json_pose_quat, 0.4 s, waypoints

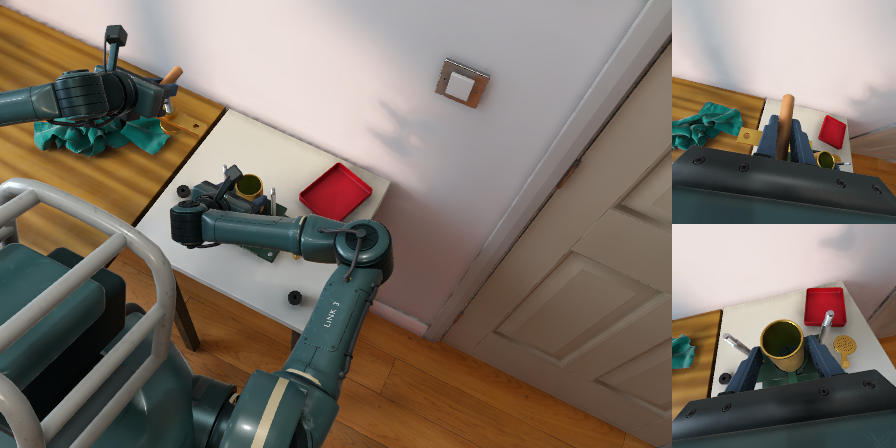R 513 7 161, 77 -13 -63, -15 -99 2, 63. L 552 162 362, 77 -11 -63, -14 -99 1, 17. Base. Camera -45 -272 1138, 49 8 -87, 30 -95 9
{"right": {"position": [0.513, 0.007, 0.161], "rotation": [0.040, 0.899, -0.065, 0.431], "gripper": 0.063}, "left": {"position": [0.552, 0.162, 0.362], "rotation": [0.034, 0.901, -0.062, 0.428], "gripper": 0.017}, "base": [0.000, 0.000, 0.000]}

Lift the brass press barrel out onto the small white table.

{"right": {"position": [0.526, 0.005, 0.149], "rotation": [0.037, 0.900, -0.060, 0.431]}, "left": {"position": [0.551, 0.163, 0.362], "rotation": [0.033, 0.900, -0.062, 0.430], "gripper": 0.001}}
